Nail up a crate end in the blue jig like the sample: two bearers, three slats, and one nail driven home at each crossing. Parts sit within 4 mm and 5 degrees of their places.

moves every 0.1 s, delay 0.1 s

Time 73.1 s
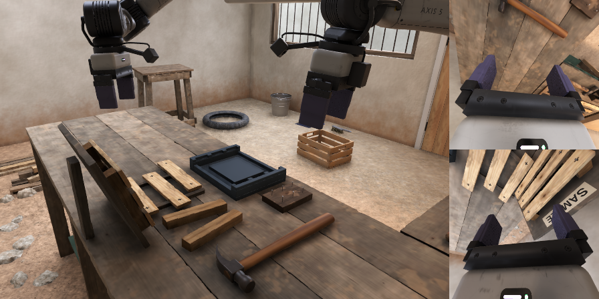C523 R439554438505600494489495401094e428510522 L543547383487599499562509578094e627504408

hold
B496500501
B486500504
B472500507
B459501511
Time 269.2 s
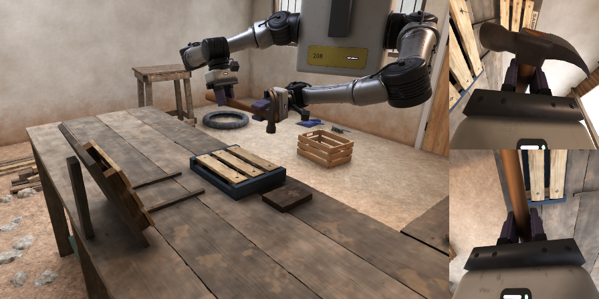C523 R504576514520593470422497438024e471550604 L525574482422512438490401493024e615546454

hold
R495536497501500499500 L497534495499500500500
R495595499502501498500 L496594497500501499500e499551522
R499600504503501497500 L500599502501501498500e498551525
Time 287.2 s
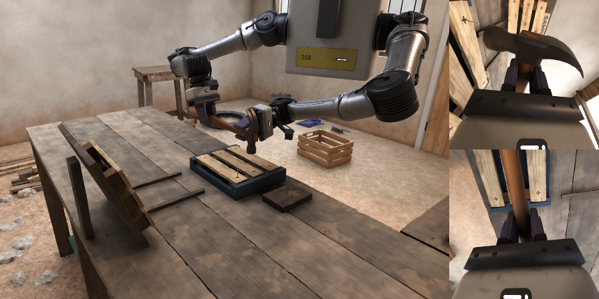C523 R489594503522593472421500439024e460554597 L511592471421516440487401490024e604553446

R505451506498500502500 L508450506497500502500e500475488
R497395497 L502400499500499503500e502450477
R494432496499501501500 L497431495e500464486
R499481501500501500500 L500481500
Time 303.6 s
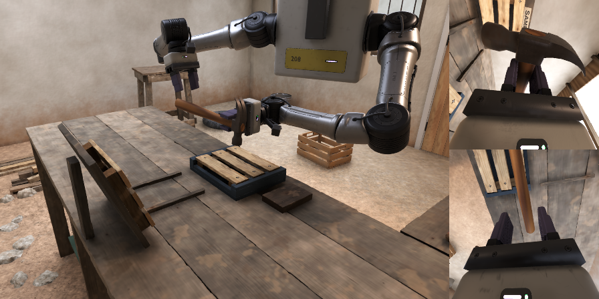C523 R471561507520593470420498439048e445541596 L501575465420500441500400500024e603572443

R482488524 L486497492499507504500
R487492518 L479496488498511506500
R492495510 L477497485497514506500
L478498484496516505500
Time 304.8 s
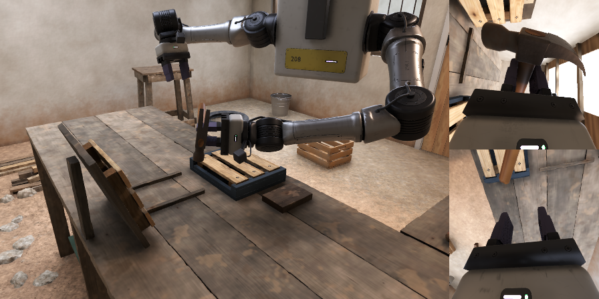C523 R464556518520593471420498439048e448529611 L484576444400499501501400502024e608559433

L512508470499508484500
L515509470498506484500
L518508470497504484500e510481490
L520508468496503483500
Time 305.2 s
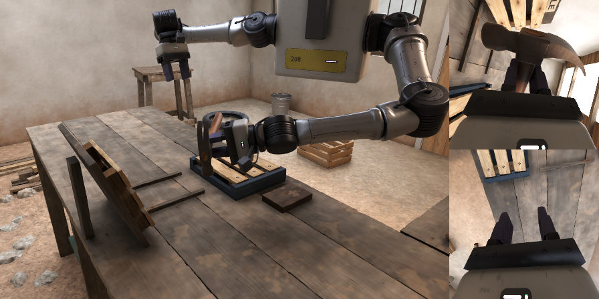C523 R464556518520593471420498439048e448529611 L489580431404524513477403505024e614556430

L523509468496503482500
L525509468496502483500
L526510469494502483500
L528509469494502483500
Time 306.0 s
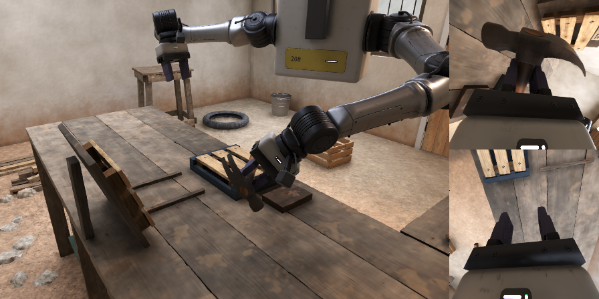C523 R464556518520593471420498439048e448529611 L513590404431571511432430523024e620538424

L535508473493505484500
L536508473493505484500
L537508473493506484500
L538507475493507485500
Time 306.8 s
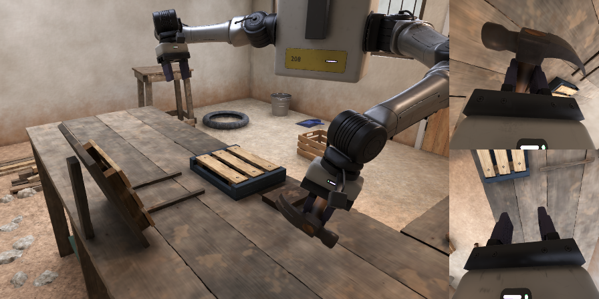C523 R464556518520593471420498439048e448529611 L546598382473596504416475548024e624531422

L541507481497508485500
L538506484499508486500
L531505488500506488500
L521502491500504492500
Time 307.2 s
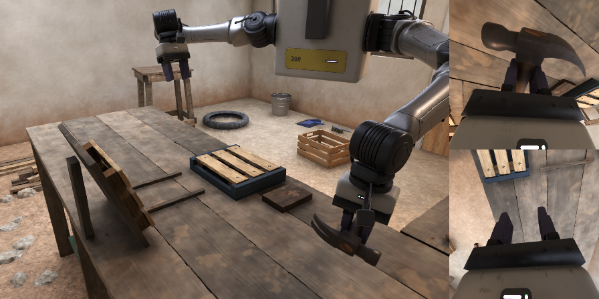C523 R464556518520593471420498439048e448529611 L563602374496600503419495559024e626530422

L511500495500503496500
L504499498
hold
hold
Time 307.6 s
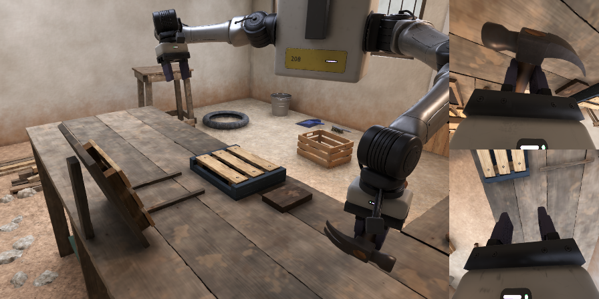C523 R464556518520593471420498439048e448529611 L568602373501600503421499562024e626530422

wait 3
L499499499
hold
L500498499
hold
hold
B500500498
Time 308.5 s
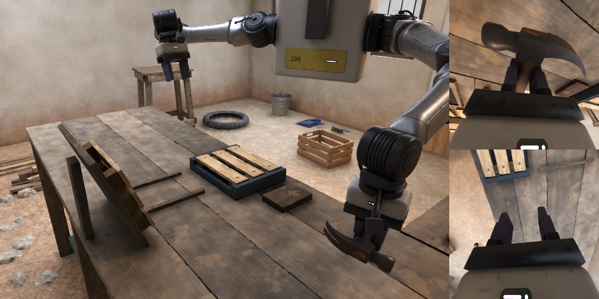C523 R464556518520593471420498439048e448529611 L568603373501600503421499562024e626530422

B501499488
B504498472
B506498455
B508498443
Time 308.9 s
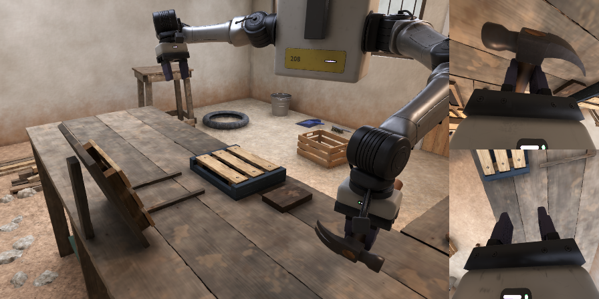C523 R462556524518593470417498444048e452529621 L557603374501600503425499566024e614530419

B509498439
L500498499499500499500 B508497442
L500498499 B506498453
B504500469
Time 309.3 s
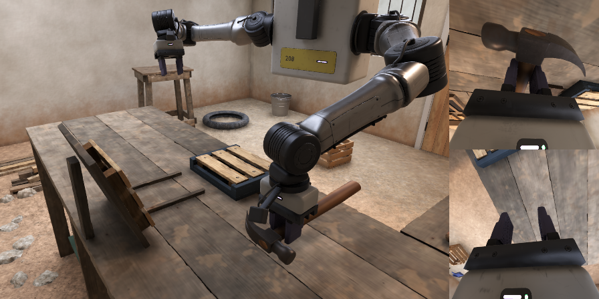C523 R455556545512593467409498460048e462529641 L522603380503600503438500578024e587530414

B502500487
hold
hold
hold
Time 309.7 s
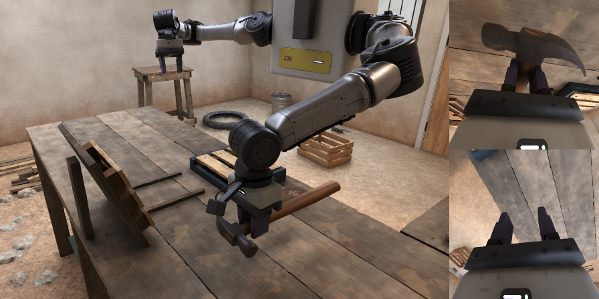C523 R454556550511593466407498463048e464529644 L515603382503600502441500581024e584530414

hold
hold
L499507499498500499500
L498518499496500497500
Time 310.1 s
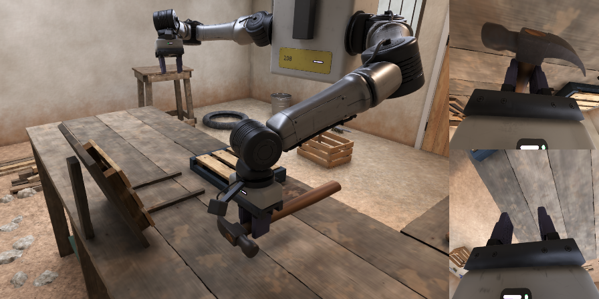C523 R454556550511593466407498463048e464529644 L515603382503600502441500580024e584530414

L498529499495501495500
L497533499494501496500
L498530499
L500523499498500499500
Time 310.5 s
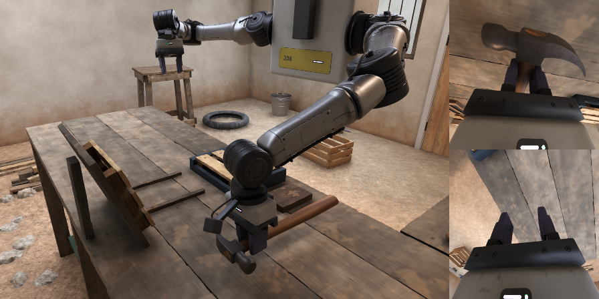C523 R454556550511594466407498463048e464529644 L514615382509600495442509581024e578537418

L500517498
L500512499
L499505500
hold
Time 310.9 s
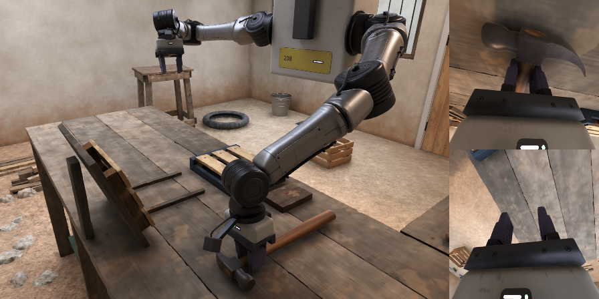C523 R454556550511594466407498463048e464529644 L515624382510599494442510581024e575543421

hold
hold
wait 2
L500500499500500500516
hold
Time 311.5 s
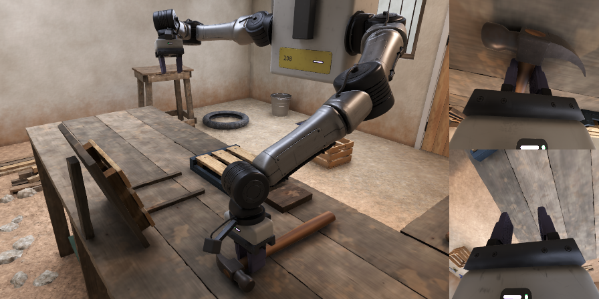C523 R454556550511593466407498463048e464529644 L515624382509599494442511581024e574544421

hold
hold
hold
hold
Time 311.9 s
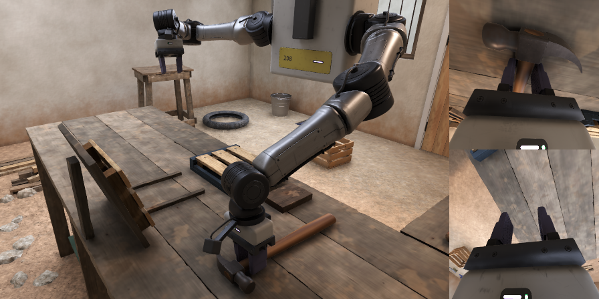C523 R454556549511593466407498463048e464529644 L514624382509599494442510581040e574543421

L500496501
L500487500
L501476500499500500520
L503467502499500501500
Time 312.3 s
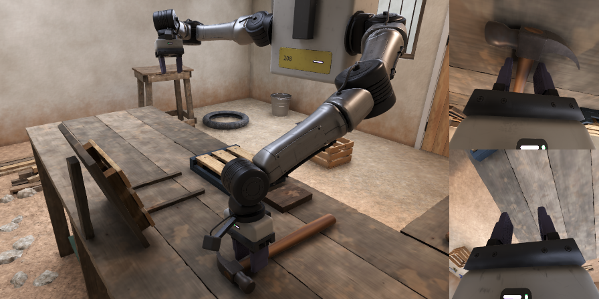C523 R454556550511594466407498463048e464529644 L514622382509599494442511581040e575541420

L506462505497500504500
L510460509493500506500
L514462512491500507500
L514466513491500508500
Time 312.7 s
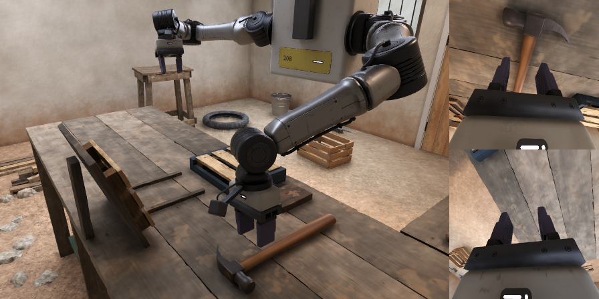C523 R454556549511593466407498463048e464529644 L517606384504599487441513580053e587528413

L512472511492500507500e530475493
L508479508494500505500
L505487505497500503500
L502494502
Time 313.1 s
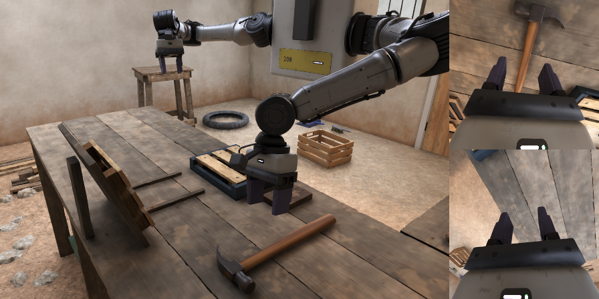C523 R454556549511593466407498463048e464529644 L522593388494597475440516578060e600518409

hold
hold
hold
hold
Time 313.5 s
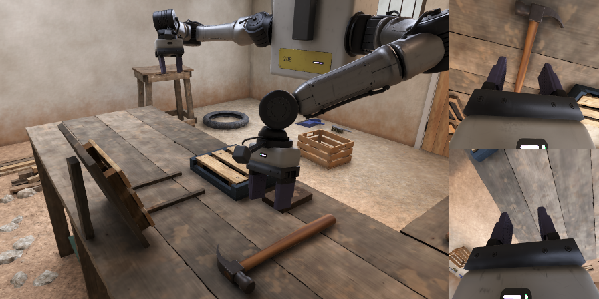C523 R454556549511593466407498463048e464529644 L523592389493596475440516578060e602517409

hold
hold
hold
hold
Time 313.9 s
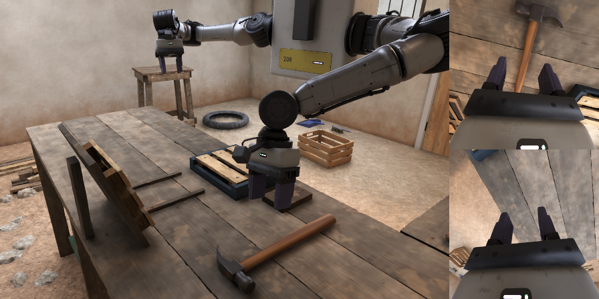C523 R454556549511593466407498463048e464529644 L523592389493596475440516578060e602517409

hold
hold
hold
hold
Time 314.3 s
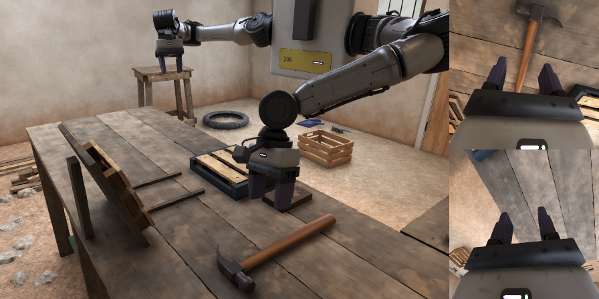C523 R454556549511593466407498463048e464529644 L523592389493596475440516578060e602517409

done
